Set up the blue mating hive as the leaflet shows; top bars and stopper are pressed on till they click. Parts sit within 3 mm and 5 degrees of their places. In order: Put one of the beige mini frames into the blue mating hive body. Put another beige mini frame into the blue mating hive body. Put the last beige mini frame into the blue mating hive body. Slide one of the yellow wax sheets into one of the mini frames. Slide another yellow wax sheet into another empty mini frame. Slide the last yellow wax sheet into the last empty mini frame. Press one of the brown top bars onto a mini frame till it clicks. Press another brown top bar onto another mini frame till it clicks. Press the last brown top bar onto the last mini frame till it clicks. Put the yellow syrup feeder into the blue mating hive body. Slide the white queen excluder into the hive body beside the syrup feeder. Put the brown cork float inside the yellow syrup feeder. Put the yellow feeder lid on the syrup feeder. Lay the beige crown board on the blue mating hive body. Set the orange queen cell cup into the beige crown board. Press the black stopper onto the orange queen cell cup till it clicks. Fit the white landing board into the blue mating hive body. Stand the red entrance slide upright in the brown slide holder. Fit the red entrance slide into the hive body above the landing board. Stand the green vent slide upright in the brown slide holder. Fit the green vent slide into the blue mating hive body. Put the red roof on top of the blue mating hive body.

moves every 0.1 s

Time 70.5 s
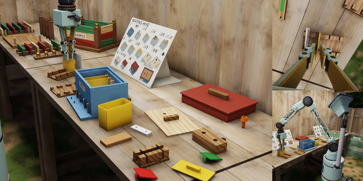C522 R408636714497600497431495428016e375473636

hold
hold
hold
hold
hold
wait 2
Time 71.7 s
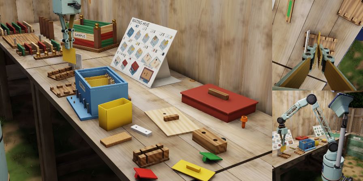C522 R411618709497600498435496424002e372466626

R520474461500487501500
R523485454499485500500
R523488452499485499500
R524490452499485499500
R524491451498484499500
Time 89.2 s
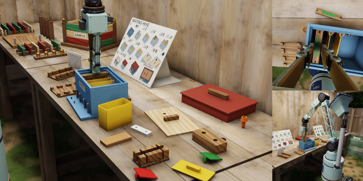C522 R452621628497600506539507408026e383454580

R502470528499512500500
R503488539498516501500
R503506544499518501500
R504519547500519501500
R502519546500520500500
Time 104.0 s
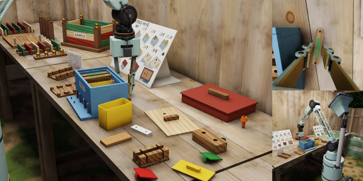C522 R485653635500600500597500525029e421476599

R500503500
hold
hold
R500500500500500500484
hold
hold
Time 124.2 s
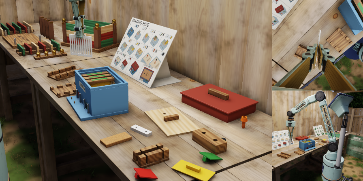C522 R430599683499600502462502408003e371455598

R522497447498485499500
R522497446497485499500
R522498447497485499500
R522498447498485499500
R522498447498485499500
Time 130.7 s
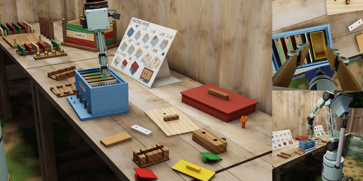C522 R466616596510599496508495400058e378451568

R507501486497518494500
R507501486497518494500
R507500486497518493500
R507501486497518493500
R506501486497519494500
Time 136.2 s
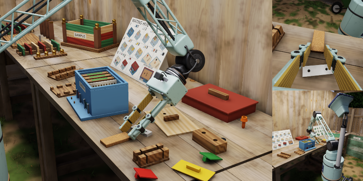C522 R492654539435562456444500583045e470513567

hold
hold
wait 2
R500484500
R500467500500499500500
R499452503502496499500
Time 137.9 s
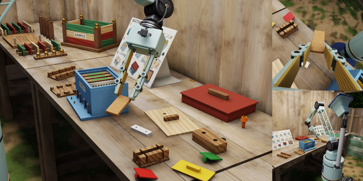C522 R489621550467578446408487538045e432476575

R497491513509483498500
R497491513509483498500
R496491513510482498500
R496491513510482498500
R496490513509483498500
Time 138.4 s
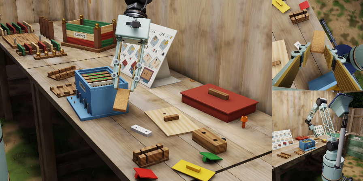C522 R487617557487586451401487504045e413465574

R497491513509483499500
R496491513509483499500
R496491513510483499500
R496490513510483499500
R497491513509482499500
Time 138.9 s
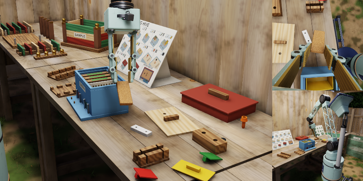C522 R485612563501592462404491475045e396457570

R496491513509482500500
R495491513508482502500
R495490513507483505500
R496491514505483507500
R496491513504482508500
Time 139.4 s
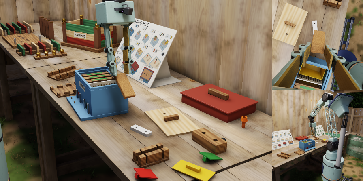C522 R483607570508597476417493444045e386453566

R496492513503482508500
R496491512503483509500
R496491513503483509500
R496492513503483509500
R496492513503482509500
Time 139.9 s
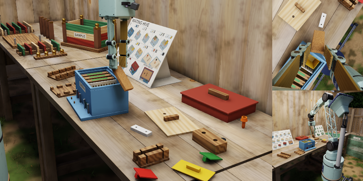C522 R481602578500599483444486418045e386453566

R496491513502482509500
R496491512502483509500
R495491512503483509500
R496492513503483509500
R495492513503483509500
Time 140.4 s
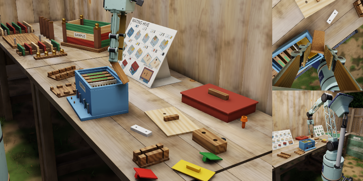C522 R478597584489598486476484404045e390454568

R496492513502483508500
R496491512503482509500
R496491513503483509500
R496492513503483509500
R495493513502483509500
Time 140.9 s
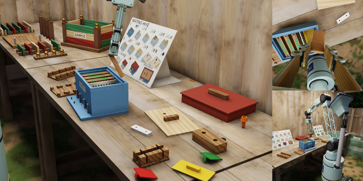C522 R476593591480597485510487401045e394456571

R496495512502483509500
R496500512502483509500
R496506511503484508500
R497515508502489505500
R499520504501495503500
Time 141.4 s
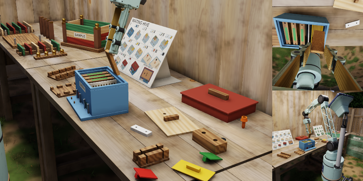C522 R474594597471594481538494408045e401459576

R500515501
hold
hold
hold
R500508501500499500500
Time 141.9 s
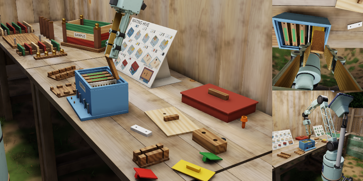C522 R474598597471594482539495408045e403460577

R500517502
R500528502
R500535501
R501540500
R501539499
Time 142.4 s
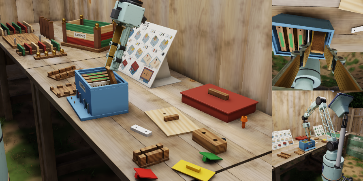C522 R474613598470593481540494409045e410465580

R500530499
R500520500
R499509500
R500503500
hold
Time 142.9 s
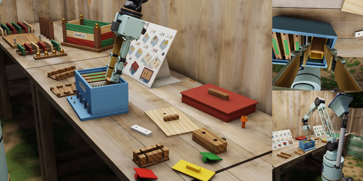C522 R474622597470594481540494409045e415467582

hold
hold
R500502500
R500504500
R500506500
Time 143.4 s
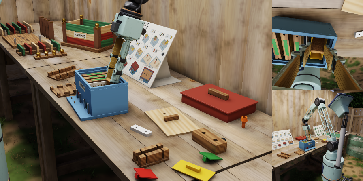C522 R474623597470594481540495409045e415467582

R500505500
R501505500
R500505500
R500505500
R500505500500500499500
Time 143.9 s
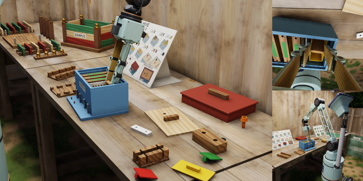C522 R474626597470594481540494409045e417468582

R500505500
R500504500
R500502500
hold
hold
R501501500500500500510
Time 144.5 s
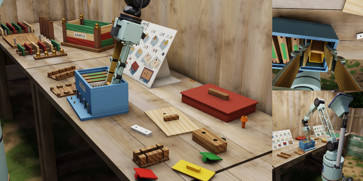C522 R474628597471594481540494409045e417468583

hold
hold
hold
hold
R500500500500500500492
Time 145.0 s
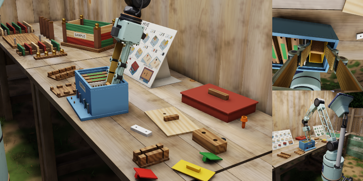C522 R474628597471594481540494409054e417469583

hold
hold
hold
hold
hold
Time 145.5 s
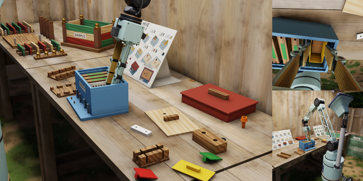C522 R474628597471594481540494409047e417469583

hold
R499485500
R499471499500502500460
R497472498500509498460
R496486498499515496460
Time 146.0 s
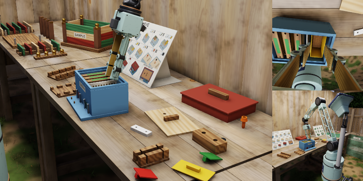C522 R474619597472594483535494407043e412465580

R495495497499518496460
R494498497499519496470
R496500497499519496500
R495500498499519496500
R495501497499519496500
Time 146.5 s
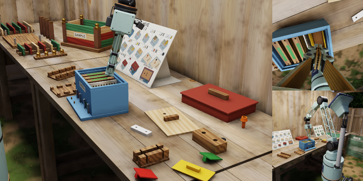C522 R471618596475596490502490401000e406462575

R495501497499518496500
R495500497499518495500
R495500498499518495500
R495501497499519495500
R495501497499519495500
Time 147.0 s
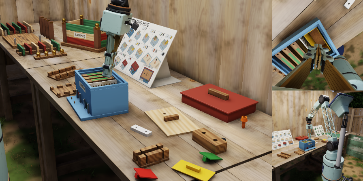C522 R469619594480598496467489406000e400458572

R494500497500518495500
R495501497500518495500
R495501497499518496500
R495500498499518496500
R495500498499518495500
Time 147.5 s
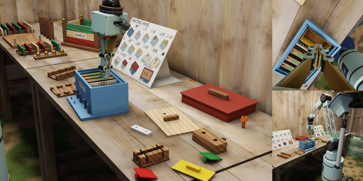C522 R466619593488599500437492422000e393455569

R495500497499519495500
R495501497499519495500
R496501497499518496500
R495501497499518496500
R496505497499517495500
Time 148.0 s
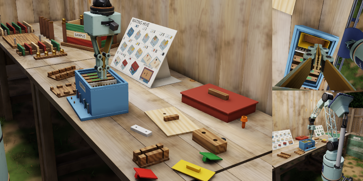C522 R464619591497600501415497448000e385453567

R496518498499513496500
R497531499499508498500
R499537499
R498533498
R497529498
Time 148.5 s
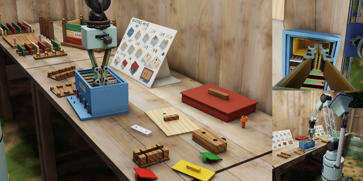C522 R462634590500600500408500460000e393456570

R499527500
R499523500
R500517500
R500509500
hold
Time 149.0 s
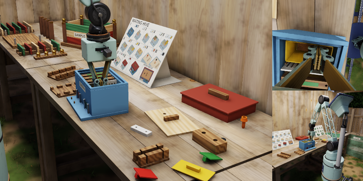C522 R462644590500600500408500460000e402459572

hold
hold
R499502500
R499504500
R500505500
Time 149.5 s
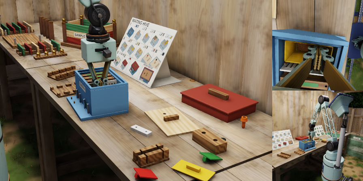C522 R461645590500600500408500460000e403460573

R501505500
R500505500
R500505500
R500505500
R500505500
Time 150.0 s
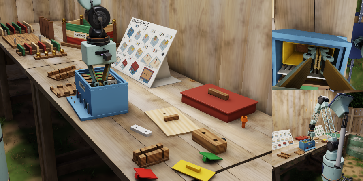C522 R462647590500600500408500460000e405461573

R500503500
R500500500
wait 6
R500501500
R501501500
R502501501
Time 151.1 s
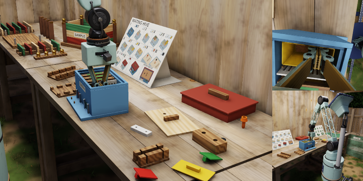C522 R462648590500600500408500460000e406461573

R503501501
R502501501
hold
hold
hold
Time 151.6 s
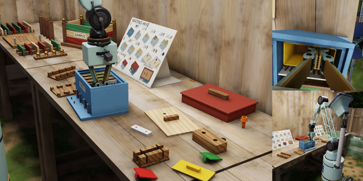C522 R462648591500600500408500460000e406461574

R500486500
R500469500
R499452500
R501448500500500500526
R502445497
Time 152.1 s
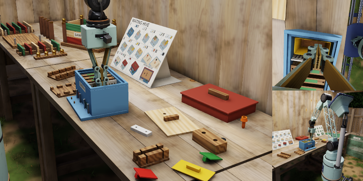C522 R463631591501600500408501460000e391455569

R506450491500499501500
R517470477500497501500
R527491463500495501500
R533506456500494501500
R533511455499494500500
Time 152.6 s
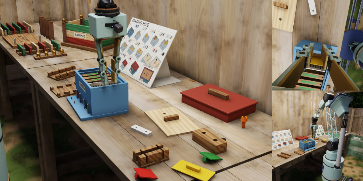C522 R472618577500600502411501454026e387453561

R533513454498494500500
R533513454498494499500
R533513454498494499500
R533513454498494499500
R534513454498494499500
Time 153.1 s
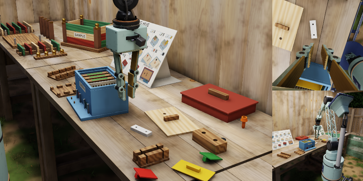C522 R489624554499600502417500445026e404459553

R533513454498494498500
R533513455498494498500
R533513454498495498500
R533514454498495499500
R532513454498494499500
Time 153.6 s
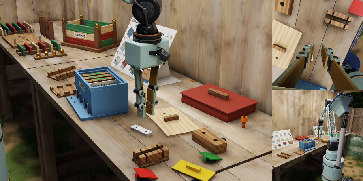C522 R507631528499600502423500436026e419467541

R533514455498494499500
R533513454498494498500
R534514454498494498500
R533513454498494498500
R533514454498494498500
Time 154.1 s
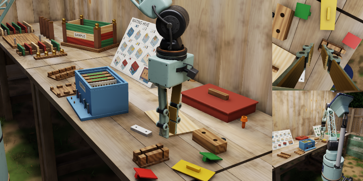C522 R524637505499600502431500428026e434479529

R532514454498494498500
R533513455498494498500
R531512458498494499500
R525511465498496499500
R518509474499497498500
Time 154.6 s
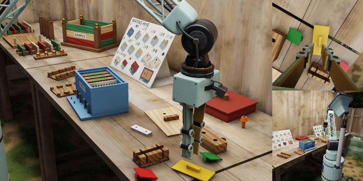C522 R538643486498600501437500422026e447492516

R510505486
R504502494
hold
hold
R499509500499500500500
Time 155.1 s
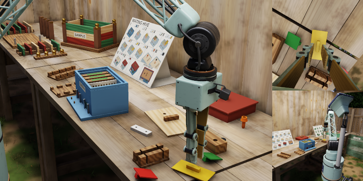C522 R541644482500600500439501421026e448494514

R499518500
R499522500
R499518500
R500511500
R500506500
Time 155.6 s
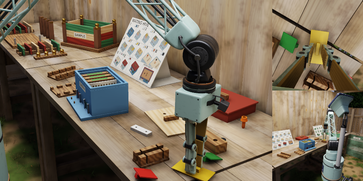C522 R540652482500600500439500421026e451497513

hold
R500500500499500500482
hold
hold
hold
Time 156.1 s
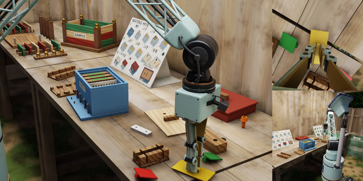C522 R540653482500600499439499421011e451497514

hold
hold
R500500500500500500497
R500500500500500500497
R500500500500500500497
R500500500500500500504
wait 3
R498484503500499500500
R495470508500497500500
R486465521500494500500
R478474533500491500500
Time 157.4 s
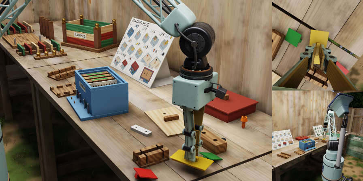C522 R539645484501600499441500419011e446491517

R472480541500489501500
R470483544501488501500
R470487544501488502500
R470487545501488502500
R470486545501488502500
